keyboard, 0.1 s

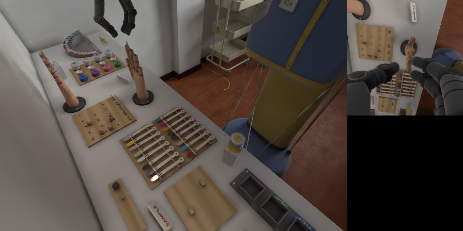R -205 266 647, 1 100 -6, 75 3 66, 22, tips 0 -23 176, 15 22 178, -15 22 178. Base. Camera 1365, -4 75 66, 100 5 0

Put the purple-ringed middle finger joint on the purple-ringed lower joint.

> a6 f12 s12 q4 x7 thumb 0 -1 0
